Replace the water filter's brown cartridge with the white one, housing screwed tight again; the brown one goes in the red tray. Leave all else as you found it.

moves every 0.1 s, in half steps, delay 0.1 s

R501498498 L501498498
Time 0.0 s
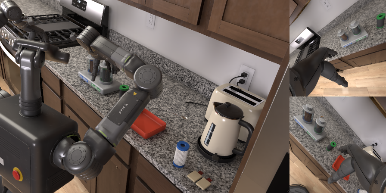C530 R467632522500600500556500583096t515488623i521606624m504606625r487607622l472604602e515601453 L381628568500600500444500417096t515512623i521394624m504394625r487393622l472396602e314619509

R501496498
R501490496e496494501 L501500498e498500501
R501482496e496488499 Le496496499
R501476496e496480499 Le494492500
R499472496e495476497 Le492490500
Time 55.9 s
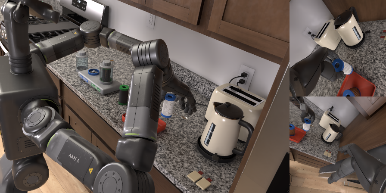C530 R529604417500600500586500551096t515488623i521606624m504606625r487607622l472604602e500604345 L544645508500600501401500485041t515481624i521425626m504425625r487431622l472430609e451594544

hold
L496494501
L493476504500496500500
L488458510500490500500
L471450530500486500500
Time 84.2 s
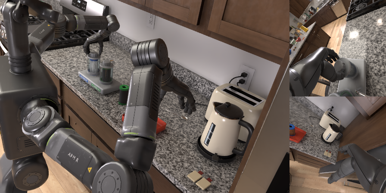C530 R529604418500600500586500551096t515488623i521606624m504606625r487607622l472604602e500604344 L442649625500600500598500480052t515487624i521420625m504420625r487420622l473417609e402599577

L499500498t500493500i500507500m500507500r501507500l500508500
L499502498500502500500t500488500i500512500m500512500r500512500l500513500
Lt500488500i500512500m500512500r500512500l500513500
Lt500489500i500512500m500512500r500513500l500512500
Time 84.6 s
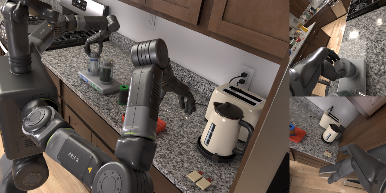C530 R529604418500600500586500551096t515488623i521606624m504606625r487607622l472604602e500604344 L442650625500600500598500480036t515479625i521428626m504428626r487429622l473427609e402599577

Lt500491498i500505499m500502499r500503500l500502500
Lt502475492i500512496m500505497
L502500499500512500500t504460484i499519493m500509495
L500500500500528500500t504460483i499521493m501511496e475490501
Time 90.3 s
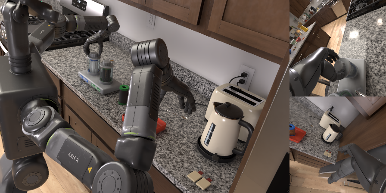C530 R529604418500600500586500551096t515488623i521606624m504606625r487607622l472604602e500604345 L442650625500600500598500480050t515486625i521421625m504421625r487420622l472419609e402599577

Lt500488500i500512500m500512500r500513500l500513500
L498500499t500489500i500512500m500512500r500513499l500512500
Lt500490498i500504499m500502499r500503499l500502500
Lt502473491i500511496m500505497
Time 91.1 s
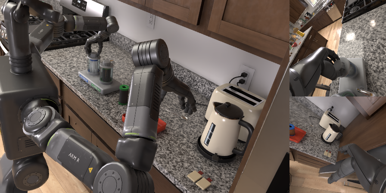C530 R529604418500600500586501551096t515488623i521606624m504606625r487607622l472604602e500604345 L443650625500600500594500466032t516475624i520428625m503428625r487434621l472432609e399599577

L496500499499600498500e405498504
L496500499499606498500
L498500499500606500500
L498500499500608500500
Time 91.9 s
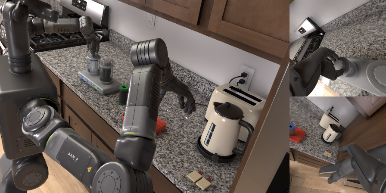C530 R529604418500600500586500551096t515488623i521606624m504606625r487607622l472604602e500604344 L442650624499600500473500404032t517475624i521428625m504429625r487436621l472434609e362607576

L498500499500600500500
L498500499500596500500
L498500501499586498500
L498500501499564498500
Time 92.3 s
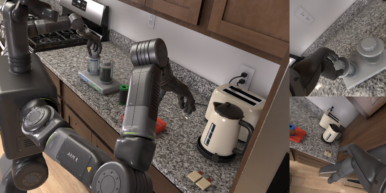C530 R529604418500600500586500551096t515488623i521606624m504606625r487607622l472604602e500604344 L442651624499600501417500444032t517475624i521428625m504429626r487436621l472434609e354613574

L500500500500546500500t500461483
L500498500498538501500
L500498500498536501500
L500498500500536500500e518486505
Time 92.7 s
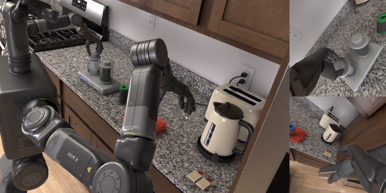C530 R529604418500600500586500551096t515488623i521606624m504606625r487607622l472604602e500604344 L442651624500600500403500475032t516475624i521428625m504428626r487436621l472434609e356612574

L500498500500536500500
L500498500500538500500
L500498500500538500500
L499498498501538502500
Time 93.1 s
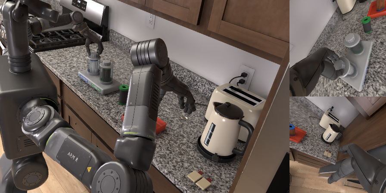C530 R529604418500600500586500551096t515488623i521606624m504606625r487607622l472604602e500604344 L441651624501600500400501501032t517475624i520428625m503429626r487436621l472434609e360610576

L499498498501538502500
L499498498500538500500t497462484
L499498498500534500500e535482506
L499498496500526500500
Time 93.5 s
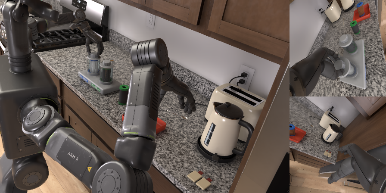C530 R529604418500600499586500551096t515488623i521606624m504606625r487607622l472604602e500604344 L441651624501600500404501527031t519475624i520428625m503429625r487436621l472434609e366608577

L499498496501518502500t495461483
L499498496501516502500
L499498496500516500500t492462483i501527492
L499496498500498500500
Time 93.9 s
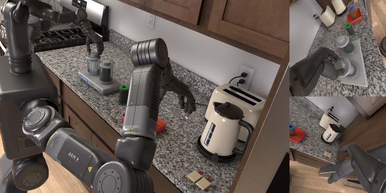C530 R529604418500600499586500551096t515488623i521606624m504606625r487607622l472604602e500604345 L441651624501600501408500538031t522475624i519428625m503430625r487436621l472434609e371606578

Lt490462483i501527491
L499498496
Lt489462483m502514495
hold
Lt495470489i500521494m501511496
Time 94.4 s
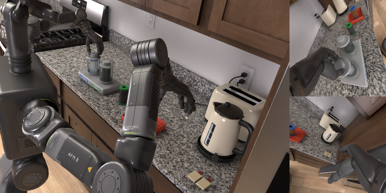C530 R529604418500600499586500551096t515488623i521606624m504606625r487607622l472604602e500604345 L441651624501600500406501535031t521475624i521428626m503430625r487436621l472434609e370606578

Lt496490498i500507499m501504499
L499496496t500501500i500499500m500499500r500499500l500499500
Li500499500r500498500l500498500
L499496496500504500500t499501500i500498500m500498500r500497500l500497500
Lt499502500i500498500m500498500r500497500l500497500
L499494498t498506500i500495500m500495500r500493500l500493500
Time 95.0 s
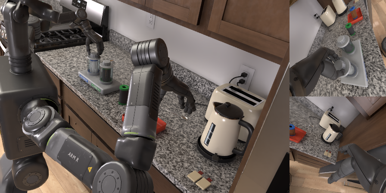C530 R529604418500600499586500551096t515488623i521606624m504606625r487607622l472604602e500605345 L441650624501600500407501536036t522477624i520425626m503428626r487434621l472432609e370606578

L499476498500498500500t496512499i500491499m501489499r500488500l500486500
L501454498500496500500t496515500i501487500m501485499r500483500l500482500
L496434487500490500500t496516500i501484500m501484500r500481500l500482498
L489426472500484500500t497513500i500487500m500488500r500484500l501487497
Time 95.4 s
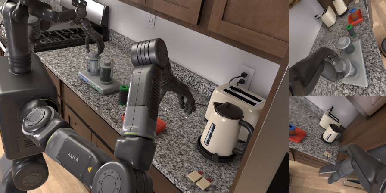C530 R529604418500600500586500551096t515488623i521606624m504606625r487607622l472604602e500605345 L441646624501600500407501536056t518488624i521416625m503417625r487422621l472418610e370605578

L477432446500482500500i500494500m500494500r500490500
L470446430500480500500i500500499
L472460435500482500500i500502500
L482472453500484500500l500499500
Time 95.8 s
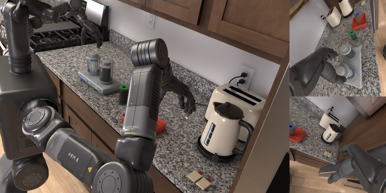C530 R529604418500600500586500551096t515488623i521606624m504606625r487607622l472604602e500605345 L437632614501600501403501523080t515500624i521405626m504406625r487406621l473405607e359607575

L492486475
L500496492
hold
hold
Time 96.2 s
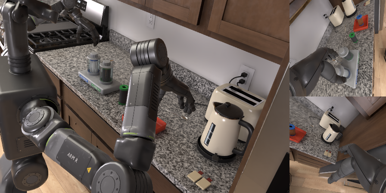C530 R528604418500600500586500551096t515488623i521606624m504606625r487607622l472604602e500605345 L434629608501600501401501516080t515501624i521406626m504406625r487405621l473404607e354611573

hold
hold
hold
L502498499
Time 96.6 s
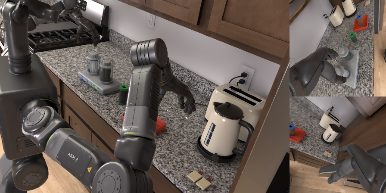C530 R529604418500600500586500551096t515488623i521606624m504606625r487607622l472604602e500605345 L434629608501600501401501517080t515501624i521406626m504406625r487405621l473404607e354611573

hold
hold
L502498499
hold
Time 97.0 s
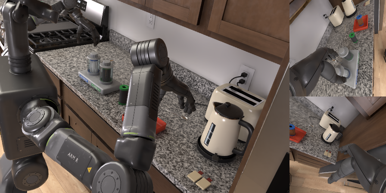C530 R529604418500600500586500551096t515488623i521606624m504606625r487607622l472604602e500605345 L434629608501600501401501517080t515501624i521406626m504406625r487405621l473404607e354610573

done
